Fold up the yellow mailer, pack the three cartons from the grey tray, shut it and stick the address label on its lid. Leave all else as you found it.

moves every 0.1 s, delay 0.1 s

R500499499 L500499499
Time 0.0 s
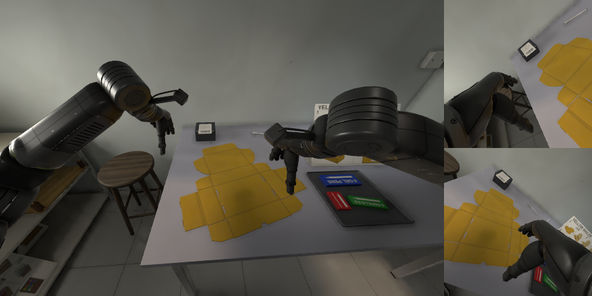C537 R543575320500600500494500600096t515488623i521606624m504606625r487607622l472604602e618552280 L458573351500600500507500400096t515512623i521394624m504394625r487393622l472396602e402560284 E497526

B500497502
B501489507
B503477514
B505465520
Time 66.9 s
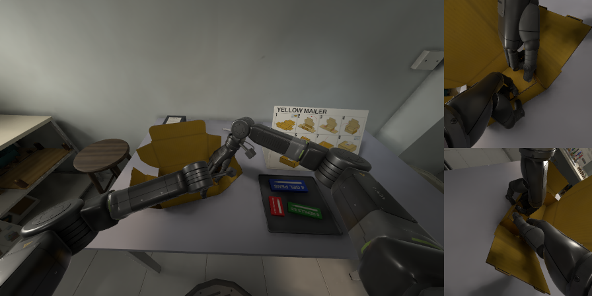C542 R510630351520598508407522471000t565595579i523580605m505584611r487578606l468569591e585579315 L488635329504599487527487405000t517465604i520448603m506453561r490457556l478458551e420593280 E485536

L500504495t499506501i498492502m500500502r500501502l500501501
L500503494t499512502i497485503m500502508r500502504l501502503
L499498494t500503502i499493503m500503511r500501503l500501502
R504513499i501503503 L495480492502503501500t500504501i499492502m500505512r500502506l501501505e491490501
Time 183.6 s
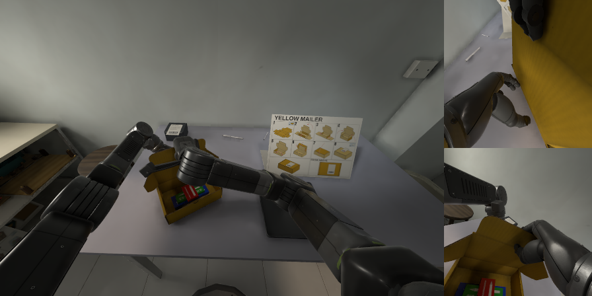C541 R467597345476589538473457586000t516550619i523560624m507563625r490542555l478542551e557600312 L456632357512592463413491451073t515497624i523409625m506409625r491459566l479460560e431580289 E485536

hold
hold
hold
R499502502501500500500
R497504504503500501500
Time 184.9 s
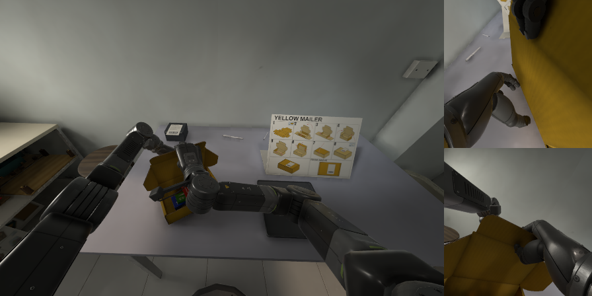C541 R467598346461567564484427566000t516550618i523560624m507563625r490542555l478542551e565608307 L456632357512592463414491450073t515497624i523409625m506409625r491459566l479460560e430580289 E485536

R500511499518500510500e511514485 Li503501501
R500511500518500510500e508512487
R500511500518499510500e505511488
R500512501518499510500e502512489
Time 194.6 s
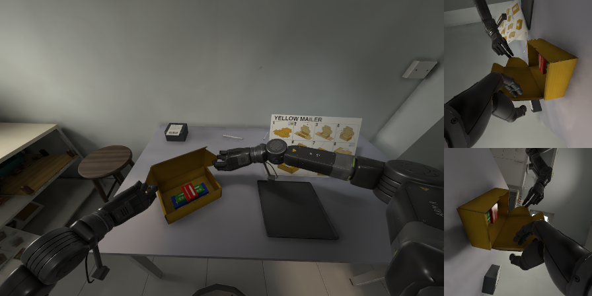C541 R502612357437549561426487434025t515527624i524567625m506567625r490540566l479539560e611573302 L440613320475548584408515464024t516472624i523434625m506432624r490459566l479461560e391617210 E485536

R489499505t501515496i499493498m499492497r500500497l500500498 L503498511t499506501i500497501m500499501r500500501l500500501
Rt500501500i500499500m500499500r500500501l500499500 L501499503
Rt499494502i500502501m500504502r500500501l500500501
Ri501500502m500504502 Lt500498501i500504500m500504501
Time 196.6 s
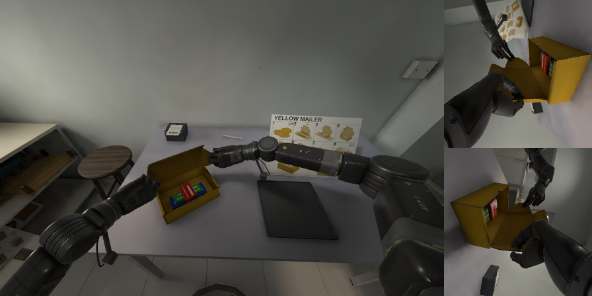C541 R497612360437549561426487434009t515530624i524551625m506557625r490540566l479539560e606574306 L441613326475548584408515464000t515459623i521449624m510445624r490460562l479460556e393618216 E485536

Rt501509498i499496499m500497498
Rt502519495i498492497m500493496r500500497l500500497 Lt505470484m495516491r500499497l500499498
Rt502519494
Ri498494497m499490494r500500497
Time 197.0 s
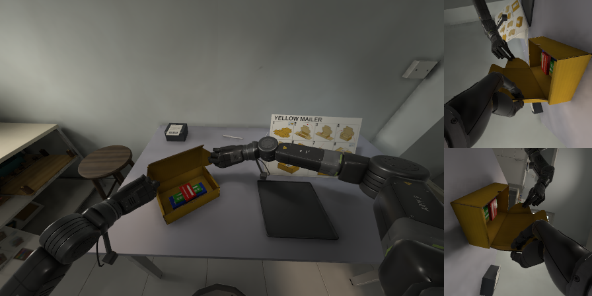C541 R497612360437549561426487434003t515534624i523548625m506556626r490540565l479539559e606574306 L441612326475548584408515464000t515460623i521449624m510445624r490460559l479460553e393618216 E485536

Rt502518494i498493497m498487493r500500497l501500498 Lr500499499l500499498
Rt502520492i498491496m498485492r500500497l501501498
Rt503524490i497490495m499483491l501501498
Rt505526488m500481489r500500497l500500498 Lm495517490r499499499
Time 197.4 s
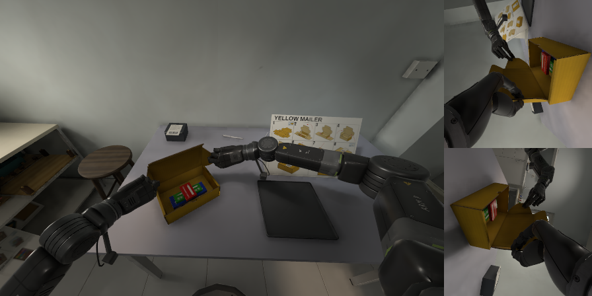C541 R496612360437549561426487434000t514537623i522544623m505557626r490540561l479540556e606574306 L441612326475548584408515464000t515459623i521449624m510445624r490459557l478459551e393618216 E485536

Rt506528486i498493496m501479487l500500498
R498499496t507527486i499488494m501489494r500501497l500500498 L504500499
R493501489l500501498 L511500500e512511505
R491501487t504500503i505505502m501502503r500500508l500499507 L514500501
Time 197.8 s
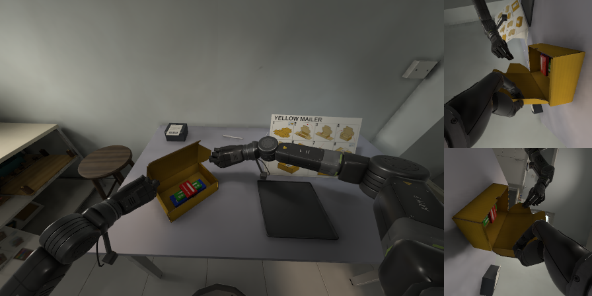C541 R496612360437549561426487434000t511541622i518546623m505549622r490540559l479540553e606574306 L441613326475548584408514464000t514459623i521449624m508445625r490458556l478459551e393618216 E485536

Rt503499503 L510500501
R498499496t502500503l500499506 L504499500
Rt502508497i499497499m500496498r499501501l500500501
R500499499t502509496m500495497r500500497l501500497
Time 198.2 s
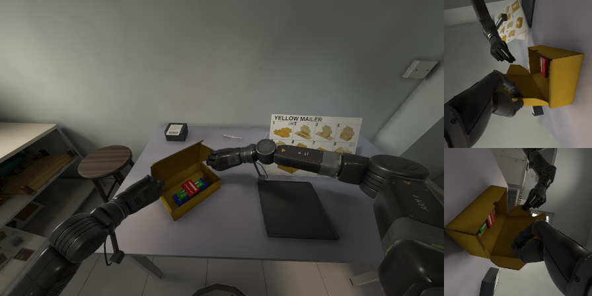C541 R494613357438549561426487434000t514541624i523551625m506552625r490540566l479539559e606574306 L445613326475548584408514464000t515459623i521449624m508445625r490458556l478459551e397621218 E485536

Rt501503498i500498499m500497499r500500497
R500499499i500498499r500500497 Lt506471485r500499500
R500499498500500501500r500500497l500500498
R499500497500500502500r500501498l500501498 L502499499
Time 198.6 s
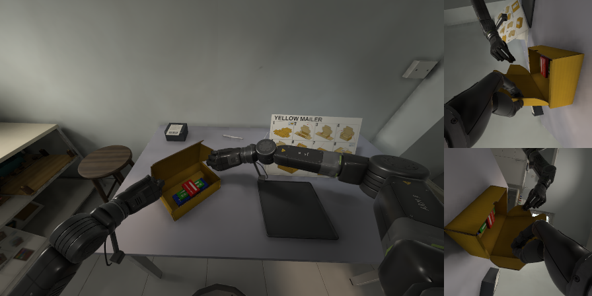C541 R494613356437549561426487434000t515542624i524550625m507551625r490540563l479539557e606574306 L445613326475548584408515464000t515459623i521449624m508445625r490458556l478459551e397621218 E485536

R493500493r500501498 L508499503
R489501490499501502500 L513500506501500499500
R492502490499503501500 L511502506501502499500
R499504491500505501500 L505505503501504499500
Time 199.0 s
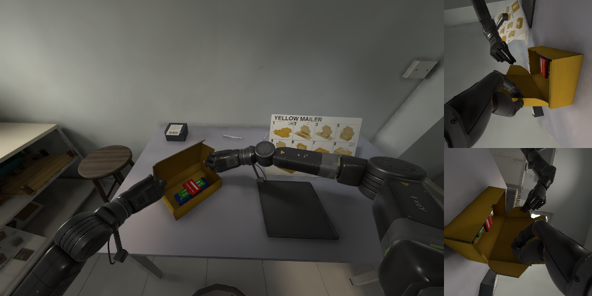C541 R492613355437548561426485435000t515542624i524550625m507551625r490541561l479540555e606575306 L447613327475548584408515464000t515459623i521448624m508445625r490457556l478459551e399623220 E485536

R504506492502506502500 L501507502503506500500
R505507491503505503500 L500508502505506501500
R506509493504505504500 L499511502505507501500
R506508494504506504500 L498512503504507501500
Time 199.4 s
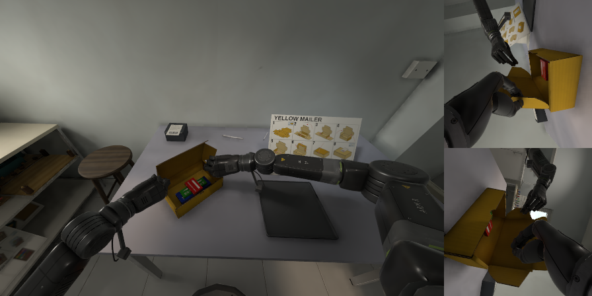C541 R493615352440545566422484439000t515542624i524550625m507551625r490541561l479540555e608577304 L449614329481544587406516471000t515459623i521448624m508445624r490457556l478459551e397621220 E485536

R504507494504506503500 L497512504504506500500
R503506495503506502500 L497511505504506500500
R502506495503506502500 L497511505503506500500
R502507496503506502500 L496512506502506501500
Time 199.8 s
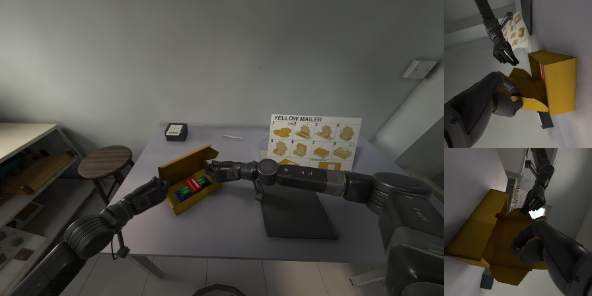C541 R495618350443540572418484445000t515542624i524550625m507551625r490541561l479540555e610583300 L449617330488538592404517480000t514458623i521448624m507445624r490457556l478459551e392617218 E485536

R502507496503506502500 L496514507502505501500
R502506497503506502500 L495515507501505501500t506471485i499516493m498515492
hold
hold
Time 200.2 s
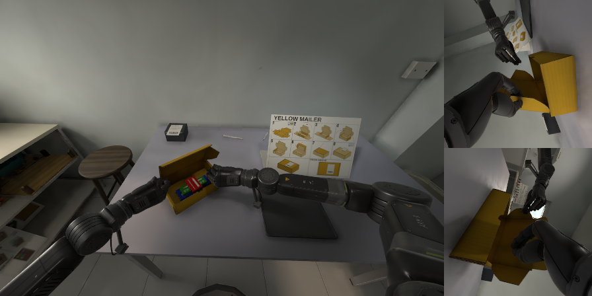C541 R496620349448535578415483451000t515542624i524550625m507551625r490541561l479540555e611588297 L449617332494533594402517488000t512458622i519447625m507445625r490457556l478459551e386611220 E485536

L498510503498500500500
hold
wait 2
R499501502
R499501503
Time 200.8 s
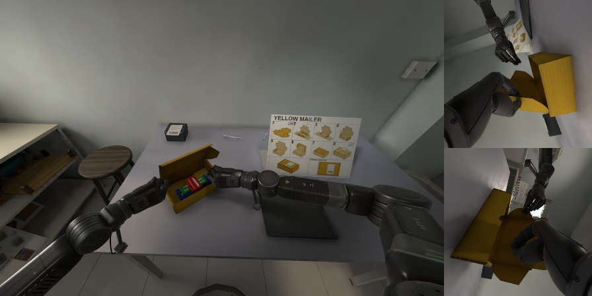C541 R496620348449534579414483452000t515542624i524550625m507551625r490541561l479540555e611589296 L448618332495533594402517489000t510457622i517447625m506444625r490457556l478459551e385609221 E485536

R499502503
hold
hold
hold
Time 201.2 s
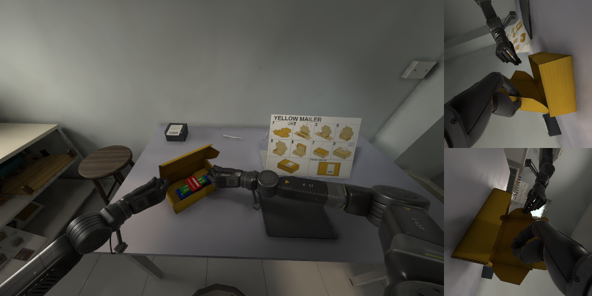C541 R496621349449534579414483452000t515542624i524550625m507551625r490541561l479540555e611589296 L448618332495533594402517489000t510457622i517447625m506444625r490457556l478459551e385609221 E485536

R508499508500493497500t501503499i500499500
R518497515500485494500t501497500i500505501m500505500r500500501l500500501
R525496521501480492500t500487501i502514501m500513500r500500504l500500503 L498510503
R525496521501479492500t500481501i501519501m500518501r500499505
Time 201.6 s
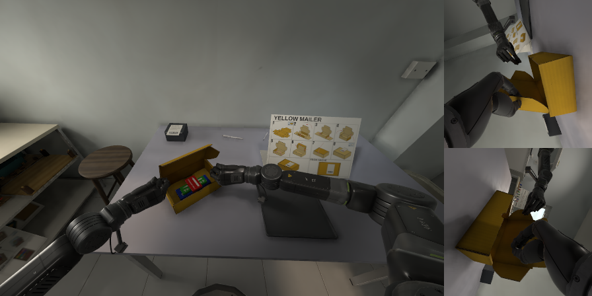C541 R500620352442536573420487442000t515540624i524552626m507553625r490541561l479540555e612588296 L448618332495533594402517489000t510457622i517447625m506444625r490457556l478459551e385609221 E485536

R524497521501480492500i500515500m500517500l500500503
R523496521500480491500t500490500i499510499
R519497522500480490500i499505499
R514498524501481489500l500499501
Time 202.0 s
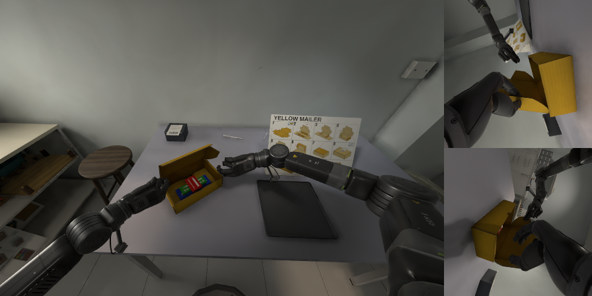C541 R508619358429542556437496423033t515522625i524570625m507571625r490540566l479540559e611584299 L448618332495533594402517489000t510457622i517447625m506444625r490457556l478459551e385609221 E485536

R506500527503483487500
R500500529504485486500
R491499526504488487500
R485498521503492490500
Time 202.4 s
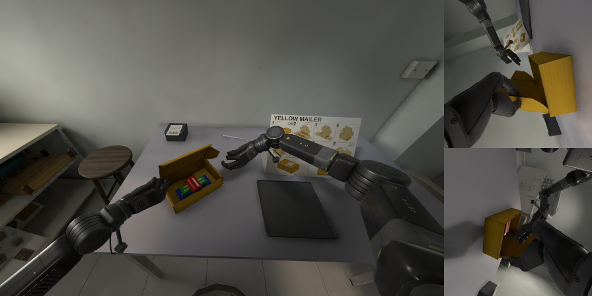C541 R511619367425552542456508411036t515521625i524572625m507572625r490540566l479539559e601580308 L448618332495533594402517489000t510457622i517447625m506444625r490457556l478459551e385609220 E485536

R478495514502496494500
R475493509
R472492506
R473493505
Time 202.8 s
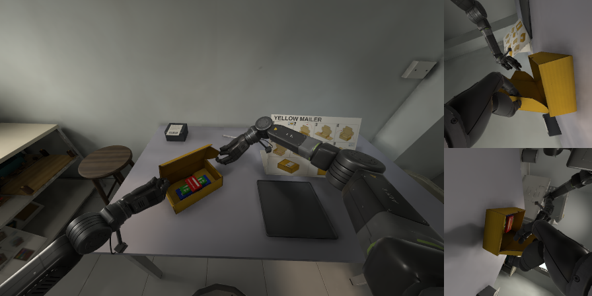C541 R503617372427556539462513409036t515521625i524572625m507572625r490540566l479539559e591577315 L448618332495533594402517489000t510457622i517447625m506444625r490457556l478459551e385609220 E485536

R481495504
hold
hold
hold
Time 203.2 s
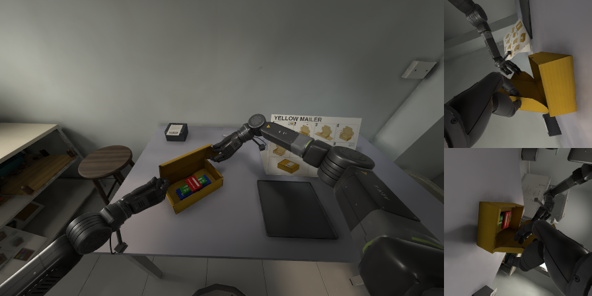C541 R497615373427556539461513409036t515521625i524572625m507572625r490540566l479539559e586576317 L448618332495533594402517489000t510457622i517446625m506444625r490457556l478459551e385609220 E485536

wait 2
Rt500506500i500496500m500495500
hold
Rt500506500i500496500m500495500
Rt500505500i500496500m500495500
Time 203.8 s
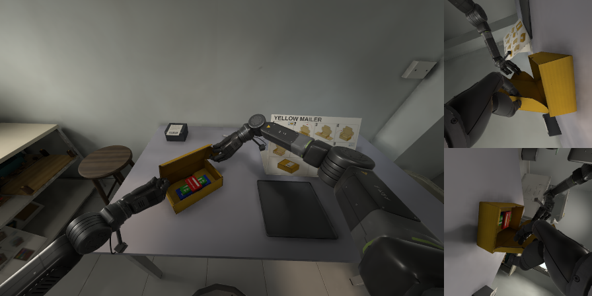C541 R497616373427556539461513409028t515525625i524569625m507569625r490540566l479539559e586576317 L448618332495533594402517489000t510457622i517446625m506444625r490457556l478459551e385609220 E485536

Rt500505500i500496500m500495500
Rt500504500i500496500m500495500
Rt500504500i500495500m500495500
Rt500505500i500495500m500495500
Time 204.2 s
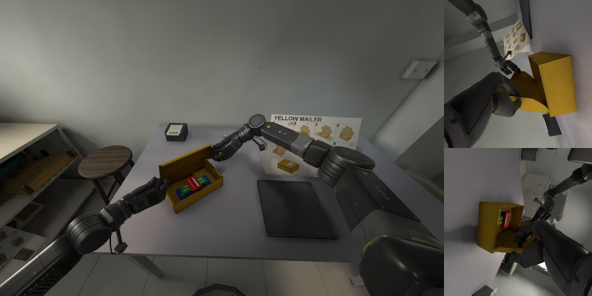C541 R497616373427556539461513409018t515531625i524565625m507563625r490540566l479539559e586576317 L448618332495533594402517489000t510457622i517446625m506444625r490457556l478459551e385609220 E485536

Rt500505500i500495500m500495500
Rt500505500i500495500m500495500
Ri500495500m500495500
Rt500500499i500495500m500495500
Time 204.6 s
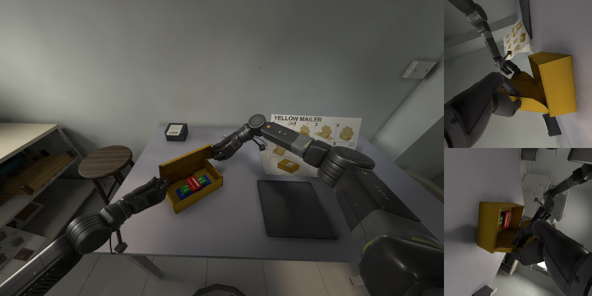C541 R497616373427556539461513409007t515535625i524559625m507557625r490540566l479539559e586576317 L448618332495533594402517489000t510457622i517446625m506444625r490457556l478459551e385609220 E485536

Ri500495500m500495500
Ri500495500m500500499
Rt501516495i498495497m499494496r500501499l500500499
Rt503529488i497490494m498489493r500500497l501500497
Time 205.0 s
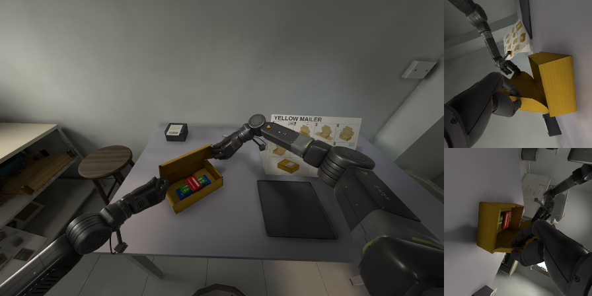C541 R497615372427556539461513409004t515534624i524553626m507553626r490540566l479539559e586576317 L448618332495533594402517489000t510457622i517446625m506444625r490457556l478459551e385609220 E485536

Rt505537482i496487492m498483490
Rt505534483r500500497
Rt506532484m499482490r500500497l501500498
Rl501500498
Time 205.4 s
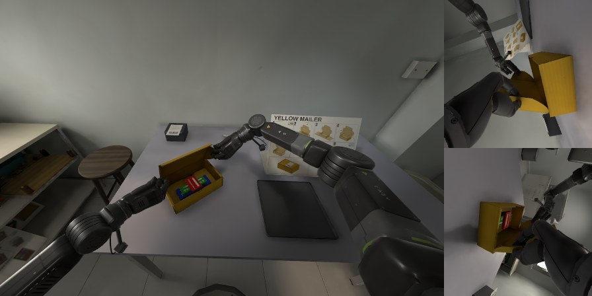C541 R497616372427556539461513409000t514540623i519551623m506554625r491540563l479539557e586577317 L448618332495533594402517489000t510457622i517446625m506444625r490457556l478459551e385609220 E485536

Ri502486494r500500497l500500498
Rt506532483r499500497l500500498
hold
Ri497488494m498482489r500501498l500501498
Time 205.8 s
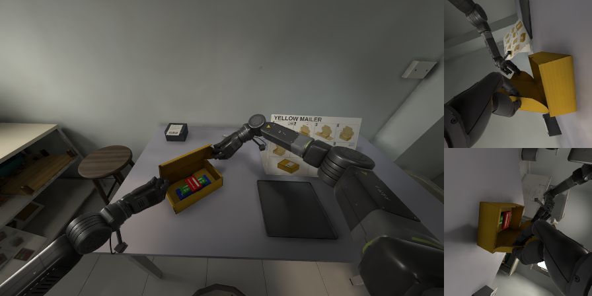C541 R497616372427556539461513409000t515540624i523550624m507553625r491540559l479539554e585576317 L448618332495533594402517489000t510457622i517446625m506444625r490457556l478459551e385609220 E485536

R499500501 L500509502498496499500
R499499502498500500500 L501506503499491495500
R498498502498500499500r499501499l500501499 L502503503499485492500
R498497503497501499500 L502501503499482491500
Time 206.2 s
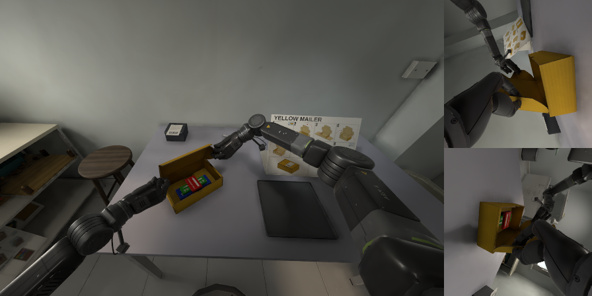C541 R497616373427556539461513409000t514540623i522550624m506554625r491541558l479540552e585576317 L449618332492533594403520485000t510457622i517447625m506444625r490457556l478459551e389614219 E485536

R498497502498501499500 L502499502499481490500
R499497502497501499500r500501499l500501499 L502497502500481490500
R499497501 L502494501501481490500
R499497501497500499500 L502493501501481490500
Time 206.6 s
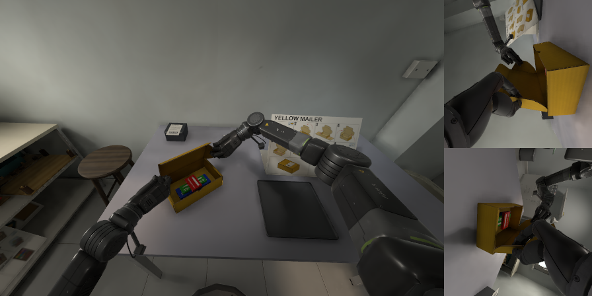C541 R496615373428559537461511408000t514540623i522551624m505554625r490541557l478541551e583575318 L449617333476535590412531464000t510457622i517448625m506444625r490457556l478459551e412632214 E485536

R498496501495502499500 L500491502497486493500t509471484i503514493m499517490
R495494501491507499500 L498489505491494497500
R493495498490511501500 L497488507488502500500
R492497494491512503500 L499492506489505502500t511470484i498510495
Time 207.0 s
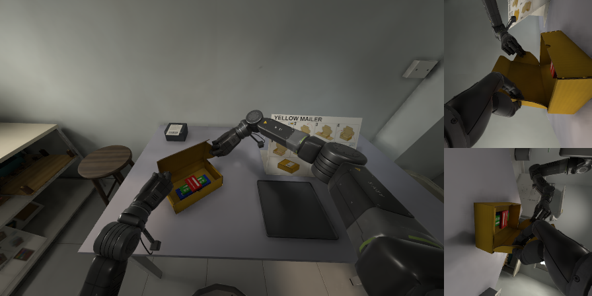C541 R495614374430562535458505409000t514540623i522551624m505554625r490542556l478542551e581575319 L449615334464541584423537448000t509458622i522451623m504443625r490457556l478459551e431639216 E485536

R493499491494512505500 L502496504491505503500
R494499490495512506500t504531484i498486493r500501500 L504497503492505504500
R494499490496512507500 L504497502493505504500t512470483i495512494
R493500490496511507500 L504499502494505504500
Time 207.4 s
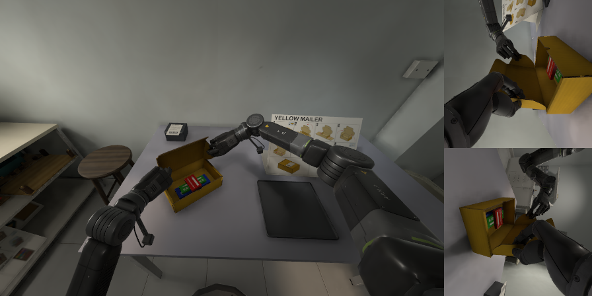C541 R493613372433563540444494417000t515540623i522552624m505553625r490542556l478542551e586576316 L450613336467551580418527449000t509458622i525450624m503444625r490457556l478459551e425636226 E485536

R491500490497510507500 L503500502496504504500
R491500490497510507500 L503499502497504504500
R493500489498510506500 L502499501498505503500t511471484i503514493
R497501487500509504500 L500500500499507502500
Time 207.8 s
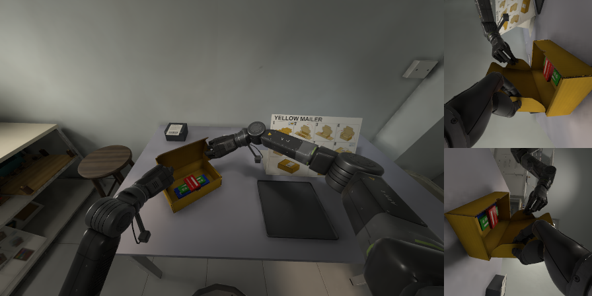C541 R491614369434559547434485426000t516540623i523552625m505552625r490543556l478542551e591579313 L451613337469554578414519452000t510458622i517446625m503446624r490457556l478459551e421634231 E485536

R501501485502509502500 L498501499500508501500i501518492m502514492
R502502484502508501500 L496501499500509501500i495521489
R502502484502508501500t502530485 L496501499501510500500t505471485i494523489m501513493
R502502484502508501500 L495501499501510500500
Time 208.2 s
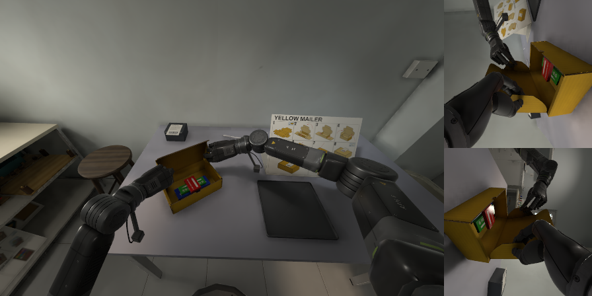C541 R491614365439557555426483436000t516540623i523552625m505552625r490543556l478542551e598580310 L450614337474554580410516460000t515457622i525445626m505446624r490457556l478459551e415631231 E485536

R502502484502508501500 L495502499501510500500
R501501484502508500500 L495500500501509500500t507471484i497520490m504514491
R500501484501508500500 L495500500501509500500
R500501484501509500500 L496500501501509500500
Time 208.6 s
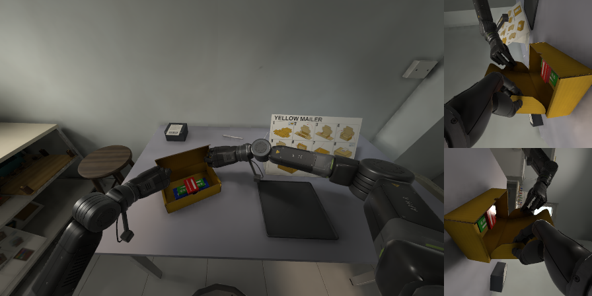C541 R492615360445555563419483444000t516540623i523552625m505552625r490543556l478542551e603577307 L449615337484553583405516472000t513458622i522446626m502447624r490457556l478459551e407627230 E485536

R499500484501508501500 L496500500500510500500t505471484i495522488m500511494
R499500484501508501500 L496500501500510500500i494523488m500510495
R500500487501506500500t501530485i496484492 L496499500501508500500
Li496522489
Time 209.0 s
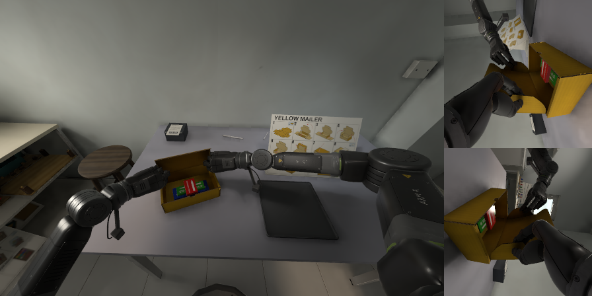C541 R493615356452554569413483454000t516540623i523553625m505552625r490543556l478542551e605567308 L447615338494552585403516483000t514458622i523446626m505447624r490457556l478459551e400622230 E485536

R500500496 Lm498508496
Ri493487493m499485490
hold
Lt504471484m499509495
